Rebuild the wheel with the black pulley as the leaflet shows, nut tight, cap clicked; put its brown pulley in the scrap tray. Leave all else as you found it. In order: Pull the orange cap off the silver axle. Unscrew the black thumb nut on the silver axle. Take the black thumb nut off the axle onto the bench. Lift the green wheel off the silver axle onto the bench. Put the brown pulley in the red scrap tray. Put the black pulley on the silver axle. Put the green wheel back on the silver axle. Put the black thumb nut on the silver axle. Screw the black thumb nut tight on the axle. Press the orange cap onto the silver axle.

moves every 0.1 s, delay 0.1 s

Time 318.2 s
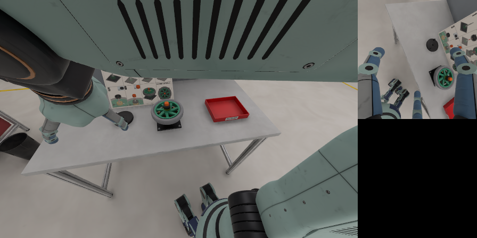C548 R443555302456582538562497578142t500418647i571541647m429541647e556510267

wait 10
B502502500
B509508500
B517517500
B524524500
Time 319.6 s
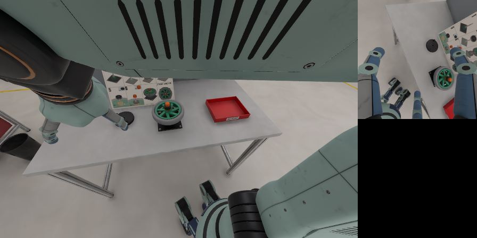C548 R443555302456582538562497578142t500418647i571541647m429541647e557510267

B529529500
B531530501
B530529501
B526526500
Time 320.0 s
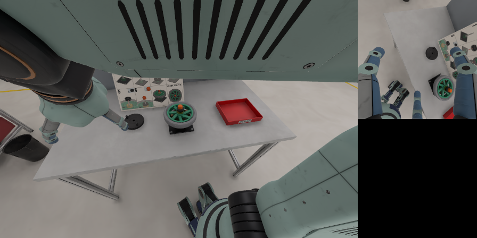C548 R443555302456582538562497578142t500418647i571541647m429541647e559510266

B520520500
B512512500
B504504500
hold
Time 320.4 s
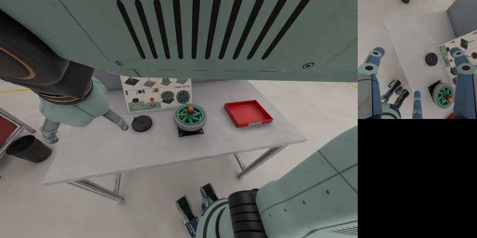C548 R443555302457582538562497578142t500418647i571541647m429541647e557510267

hold
hold
hold
hold
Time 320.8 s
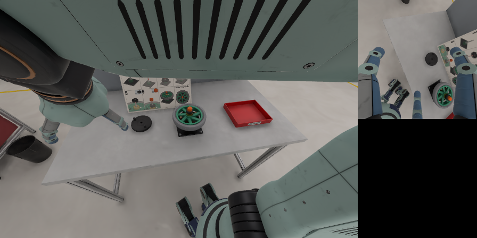C548 R443555302456582538562497578142t500418647i571541647m429541647e556510267

hold
R504506510499503498500t500507500i494497500m506497500
R508513521498506495500t500512500i490494500m510494500
R513518529496508493500t500511500i490494500m510494500
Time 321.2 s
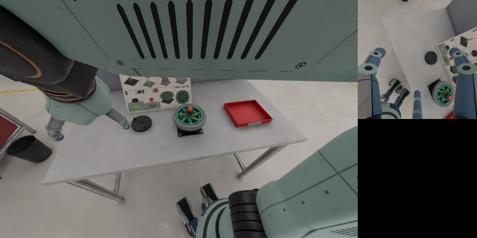C548 R444557306460583538564496576139t500422647i567539647m433539647e556510267

R517521534495509492500t500509499i491495499m509495499
R522524540494511491500t500506500i491495500m509495500
R527526544494513491500t500505500i490495500m510495500
R532527545493514491500t500505500i490494500m510494500
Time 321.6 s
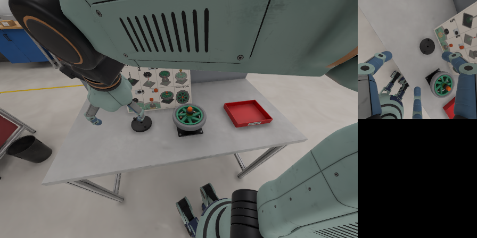C548 R453567321476590535574494566112t500434647i555532647m445532647e549509265

R537527545491514491500t500507500i490494500m510494500
R542527544490514492500t500508500i490494500m510494500
R546527542490515494500t500508500i490494498m510494498
R549525539490516495500t500508500i490494494m510494494
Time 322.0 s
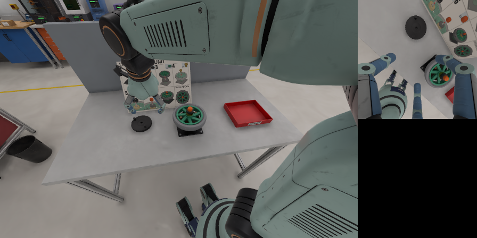C548 R471579341493597524586493550088t500443647i543525647m457525647e541509267

R550522536491515496500t500509500i490494490m510494490
R549520532491514498500t500509500i490494488m510494488
R548518527492513499500t500511494i496498494m504498494
R546515522493512500500t500512490i497498495m503498495
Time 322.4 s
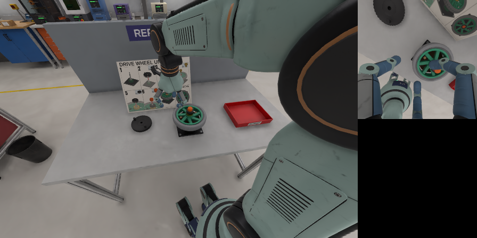C548 R493589356500599510595497531059t500454647i529517635m471517635e535511274

R541512518494511500500t500512488i499499498m501499498
R533509514495509500500t500510495i496497497m504497497
R526507510496507501500t500510500i487493494m513493494
R515506505t500498502i500501500m500501500
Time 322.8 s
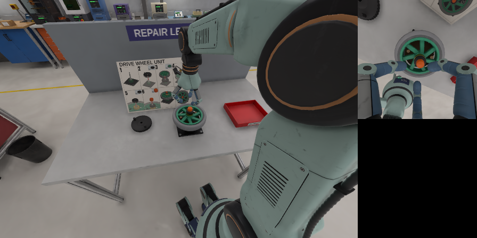C548 R509594363500600501599500516044t500469636i526515632m474515632e534513280

R505505502t500498496
R500503500i507504503m493504503
R499502500
hold
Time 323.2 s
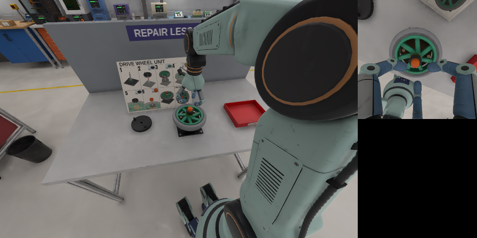C548 R512596364499600500599501515046t500468633i527516632m474516632e535513282

hold
hold
R499510497
R498521494
R499524496
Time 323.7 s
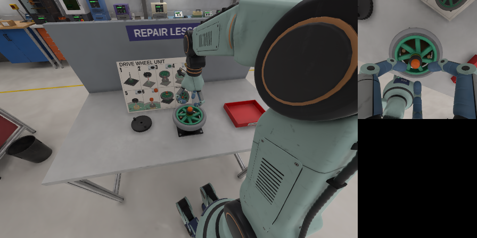C548 R511598363500600500599500515047t500468632i527516633m473516633e534513282

R500522498
R500515499500501500500
R500507500
R500503500
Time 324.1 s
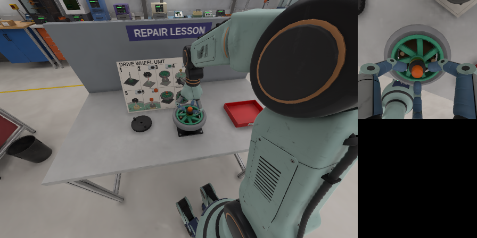C548 R511607362500600500599500514047t500468632i527516633m473516633e534514284

hold
hold
R500500500
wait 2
Rt500504500i496497500m504497500
hold
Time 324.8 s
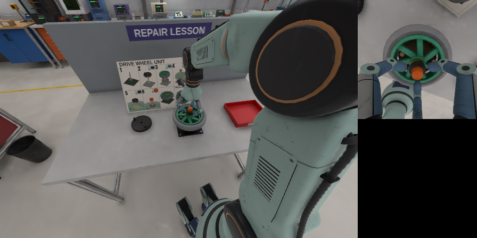C548 R511607362500600500599500514047t500468632i527516633m473516633e534514284

Ri496497500m504497500
Rt500506500i496498500m504498500
Ri496498500m504498500
Ri495498500m504498500
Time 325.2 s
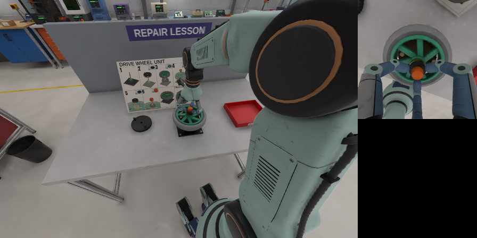C548 R511607362500600500599500514035t500475632i522512633m478513633e534514284

Rt500503500i496498500m504498500
Rt500503500i496498500m504498500
Rt500503500i496497500m504498500
Rt500503500i496497500m504498500
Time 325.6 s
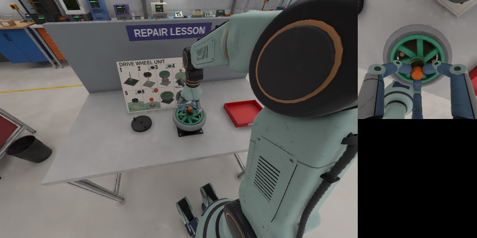C548 R511607362500600500599500514025t500479632i517510633m482510633e534514284

Rt500504500i496497500m504497500
Rt500504500i500500499m500500499
Rt500503498i494497496m506497496
Rt500510492i484491487m516491487
Rt500516487i476486478m524486479
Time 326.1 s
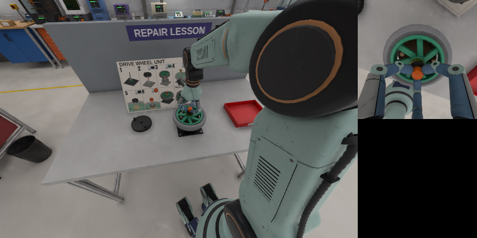C548 R511607362500600500599500514021t500482633i516509633m484509633e534514284

Rt500518486i475485476m525486476
Rm525486477
hold
R500497500t500517487
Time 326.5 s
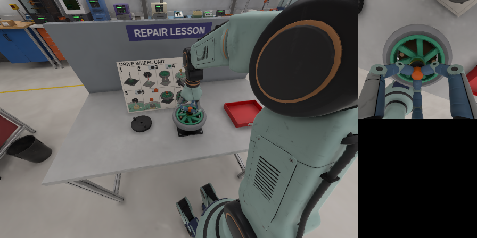C548 R511608362500600500599500514018t500483632i515509632m485509632e534514284

R500495500
R500493500
R500493500
R500494501
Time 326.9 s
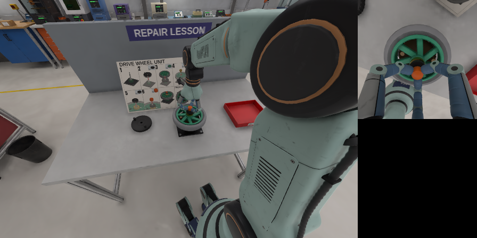C548 R511606362500600500599500514018t500483632i516507632m487510632e534514283

R500495501i473488476m522485478
R500496500
hold
hold
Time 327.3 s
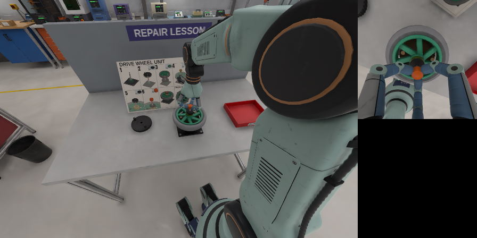C548 R511604362500600500599500514018t500483632i516507632m487509632e534514283

hold
R494497497500499500500t500515489i476491481m519486483
R486495494t500512491i479493485m516488486
R473501487500498500500t500510493i481494488m513489489
R461510481500496500500t500509493i482495489m512490490
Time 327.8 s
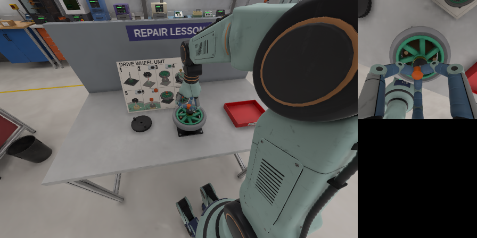C548 R508602361500600500599500514018t500483632i516507632m487509632e534513282

R453519478500496500500t500508494i484496490m511490491
R451524477500496500500t500508495i485496491m510491492
R452530477500496500500t500507495i487496491m510492492
R454534478500496501500i488496492
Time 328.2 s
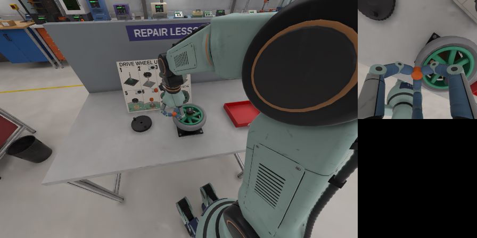C548 R489610352501600500598499520018t500482632i514508632m485508632e530514283

R459541481500497501500m511494493
R466546484500498501500t500507496i489496493
R477545489499498501500
R489540494
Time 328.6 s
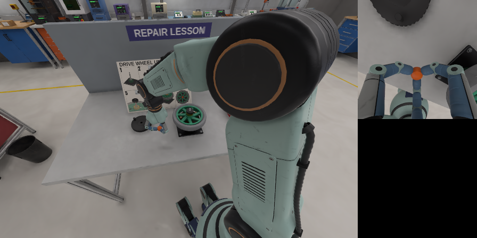C548 R471627343501600500597499525018t500482632i514509632m485508632e521519289

R497529498
R499517500i490496494
R500508500t500505497i491496495m509496495
Rt500504498i493497496m507497496
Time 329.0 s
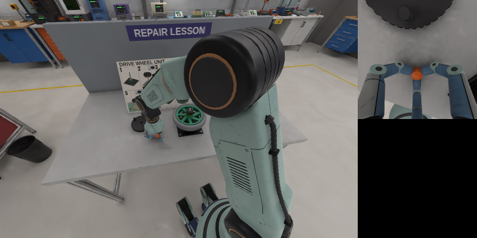C548 R468640342501600499597500526018t500482632i514509632m485508632e515523293

Rm508496496
Rt500505497i491496495m509496495
Rt500504497i493497496m507496496
Rt500501499i497499499m503499499
R500500500t500499500i501501500m499500500
Rt500497500i503502500m497502500
R501498500501500500500t500495500i504503500m496503500
R504488502502502502500t500485502i514508501m487508501
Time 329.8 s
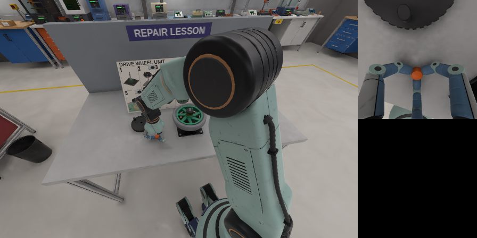C548 R468640342500600500597500526022t500480632i516509632m483509632e515523294

R507475503504506504500t500488502
R514463505507512506500t500493501i509505501m492505501
R520456507510517509500
R526453511511521512500
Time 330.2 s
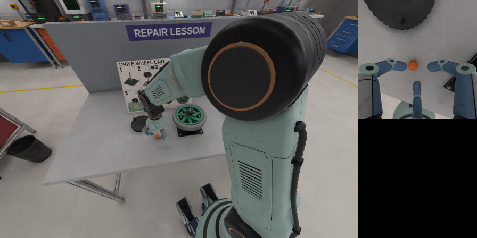C548 R471630343495600506599504516049t500467633i528516633m472516633e523518287

R531454513511526513500
R535460515508530512500
R539465518504533510500
R541474519496535506500
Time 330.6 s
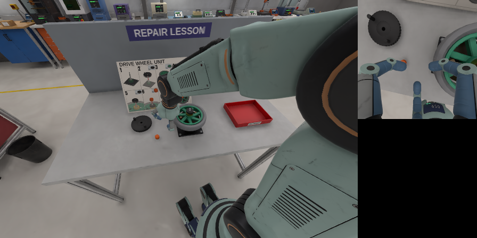C548 R484610349482595526595523480050t500467633i529517633m471516633e538510269

R541482521489536502500
R537493521483533498500
R532502519480529495500
R526508515482524494500
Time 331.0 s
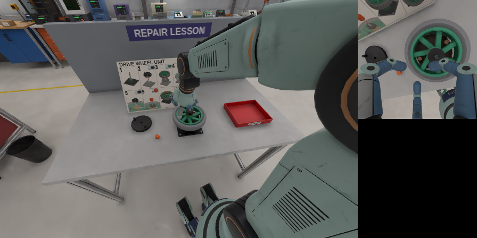C548 R500602357488597523574524438050t500467633i529517633m471516633e538510270

R520513511485518494500
R511516506491510496500
R503516503
R500513500
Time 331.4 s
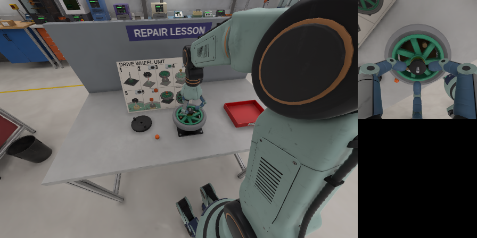C548 R511607362500600500550500413050t500467633i529517633m471516633e534514283

R500509499
R500505500
R500502500
hold
